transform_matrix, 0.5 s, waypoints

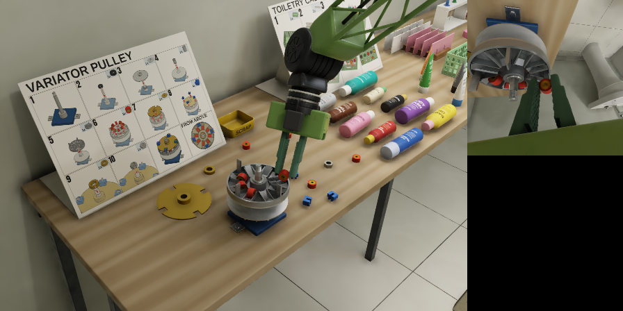R 865 -5 920, -12 52 -85, -97 -23 0, 18. Base. Camera 486 640 1495, 50 -64 -58, -79 -62 0
matrix: 0.200 -0.972 -0.121 0.865 -0.824 -0.233 0.516 -0.005 -0.530 -0.004 -0.848 0.920; gripper: 0.018
base: 0.000 0.000 0.000

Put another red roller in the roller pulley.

matrix: 0.194 -0.973 -0.128 0.863 -0.818 -0.232 0.527 -0.004 -0.542 0.003 -0.840 0.909; gripper: 0.010
